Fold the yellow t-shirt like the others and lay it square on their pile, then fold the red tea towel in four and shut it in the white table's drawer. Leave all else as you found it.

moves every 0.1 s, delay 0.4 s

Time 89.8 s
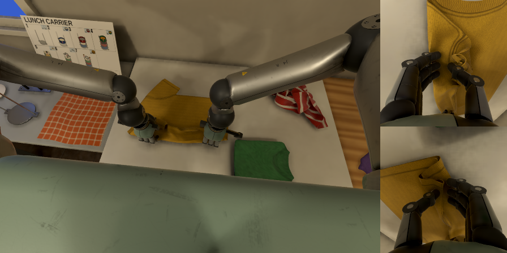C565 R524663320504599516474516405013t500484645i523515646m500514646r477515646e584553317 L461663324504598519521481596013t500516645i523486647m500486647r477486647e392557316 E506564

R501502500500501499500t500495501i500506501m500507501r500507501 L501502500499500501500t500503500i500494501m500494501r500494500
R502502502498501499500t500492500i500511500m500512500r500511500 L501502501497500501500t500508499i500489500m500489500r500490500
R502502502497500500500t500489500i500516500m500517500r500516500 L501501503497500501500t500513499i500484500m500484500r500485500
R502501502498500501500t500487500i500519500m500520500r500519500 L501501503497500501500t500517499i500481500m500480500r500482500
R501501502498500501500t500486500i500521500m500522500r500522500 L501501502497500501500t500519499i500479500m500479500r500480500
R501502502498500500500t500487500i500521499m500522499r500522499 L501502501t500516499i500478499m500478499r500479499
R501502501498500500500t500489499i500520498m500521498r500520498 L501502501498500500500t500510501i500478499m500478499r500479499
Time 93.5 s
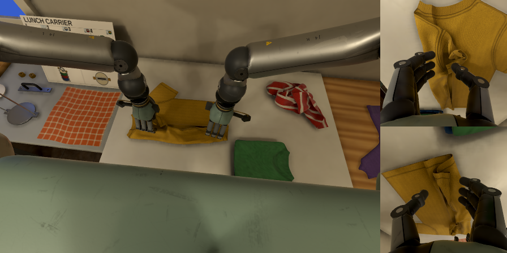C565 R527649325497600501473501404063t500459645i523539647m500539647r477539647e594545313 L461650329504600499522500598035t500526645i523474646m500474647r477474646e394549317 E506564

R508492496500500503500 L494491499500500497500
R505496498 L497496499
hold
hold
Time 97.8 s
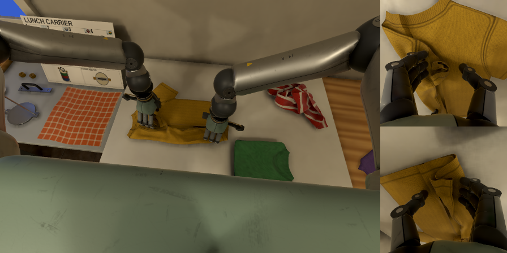C565 R527662326504599513470514406063t500459645i523539647m500540647r477539647e587552316 L461659340500600500530500595063t500541645i523461646m500461647r477461646e399552320 E506564

R500500500t500512500i500488500m500488500r500488500 L501499500t500488500i500512500m500512500r500512500
Rt500512500i500488500m500488500r500488500 Lt500488500i500512500m500512500r500512500
Rt500512500i500488500m500488500r500488500 Lt500488500i500511500m500512500r500512500
R501499499t500503499i500498499m500498499r500498499 Lt500497499i500501500m500502499r500501500
Rt500509497i500495498m500495498r500495498 Lt500491497i500504499m500505498r500504499
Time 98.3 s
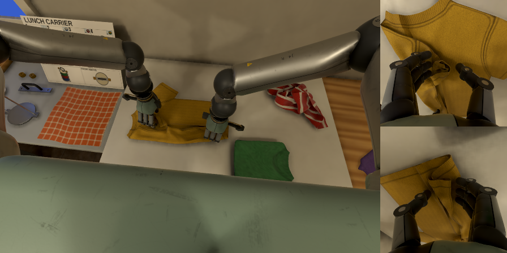C565 R527662326504599513470514406045t500467645i523530647m500530647r477530647e587552316 L461659340500600500530500595045t500532645i523470646m500470647r477470646e399552320 E506564

Rt500514495i500493498m500492498r500492498 Lt500486495i500507498m500508498r500507498
Rt500515495i500492498m500491498r500491498 Lt500485495i500509498m500509498r500508498
hold
R501499500t500507498i500495499m500495499r500495499 Lt500493498i500505499m500505499r500505499
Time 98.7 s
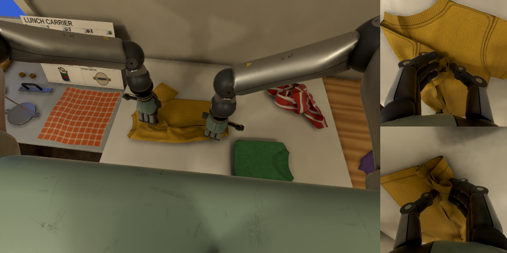C565 R527663326504599513470514406021t500479645i523518647m500518647r477518647e587552316 L461659341500600500530500595020t500520645i523481646m500482647r477482647e399552320 E506564

Rr500496499
R501499500 L501499500m500506499
R500499500t500503499i500498500r500498500 Lt500497499
R500499501t500501500i500499500m500496499r500500501 L501499500500500501500t500499500i500499501m500505499r500500501
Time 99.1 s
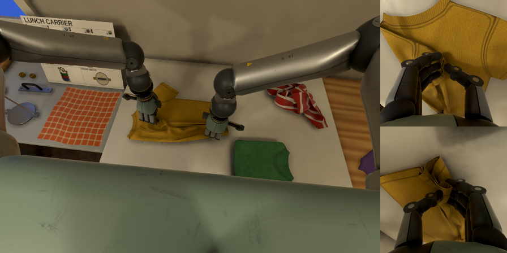C565 R527662326504599513470514406003t500491641i523512644m500512645r477511645e587552316 L461659341500600500530500595003t500509641i523489645m500488645r477488645e399552321 E506564

Rt500499501i500500501m500498500r500501501 Lt500501501m500503499r500498501
R501500500t500498502i500501501r500501501 L501499500t500502501i500498501r500498501
R501500500t500498502m500499500r500501501 Lt500502502i500498501m500502500r500498501
Rt500498501 L501499499t500503502r500498501
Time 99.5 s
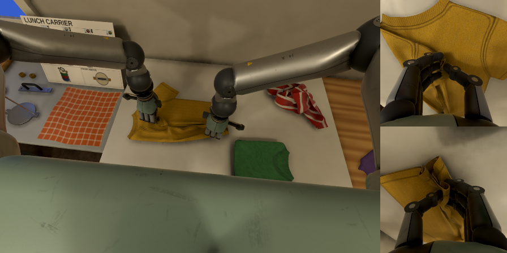C565 R527662327504599513470514406003t500492641i523510645m500512645r477508644e587552316 L461659341500600500530500595003t500508641i523491644m500488646r477491644e399552321 E506564

R501499500t500498501 L501499499i500498501m500501500
L501499500i500499501
R501499501i500501501r500501500
Lt500501500
